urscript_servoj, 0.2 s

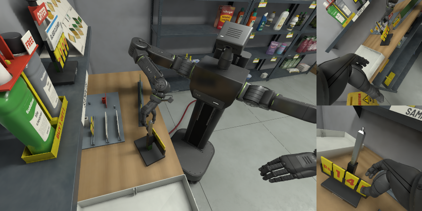R joints 127 56 -126 136 52 -67 119, 478 -172 990, 21 27 -94, 92 -39 10, 32, tips 13 16 105, 20 59 106, 6 61 106, -8 35 50, -18 34 46. L joints 138 68 -114 88 128 -81 -36, 482 341 1147, 1 0 -100, -55 84 0, 81, tips 13 10 103, 18 -89 104, 3 -90 105, -11 -90 102, -24 -88 86. Torso joints 660. Base. Camera 885 118 1609, -61 -37 -70, -58 81 7
servoj([2.2198, 0.9785, -2.1991, 2.3814, 0.9114, -1.1692, 2.0688]) # right
rq_move(155) # right
set_thumb([0.013, 0.016, 0.105]) # right
set_index([0.020, 0.059, 0.106]) # right
set_middle([0.006, 0.061, 0.106]) # right
set_ring([-0.008, 0.035, 0.050]) # right
set_little([-0.018, 0.034, 0.046]) # right
servoj([2.4021, 1.1942, -1.9976, 1.5282, 2.2336, -1.4118, -0.6341]) # left
rq_move(0) # left
set_thumb([0.013, 0.010, 0.103]) # left
set_index([0.018, -0.089, 0.104]) # left
set_middle([0.003, -0.090, 0.105]) # left
set_ring([-0.011, -0.090, 0.102]) # left
set_little([-0.024, -0.088, 0.086]) # left
set_torso([0.660])
set_base([0.000, 0.000, 0.0000])

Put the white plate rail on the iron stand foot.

servoj([2.3088, 1.0555, -2.1920, 2.3334, 1.0500, -1.1130, 1.7685]) # right
rq_move(109) # right
set_thumb([0.013, 0.009, 0.105]) # right
set_index([0.020, 0.068, 0.106]) # right
set_middle([0.006, 0.068, 0.105]) # right
set_ring([-0.008, 0.036, 0.053]) # right
set_little([-0.018, 0.033, 0.048]) # right
servoj([2.4028, 1.1935, -1.9973, 1.5287, 2.2335, -1.4119, -0.6330]) # left
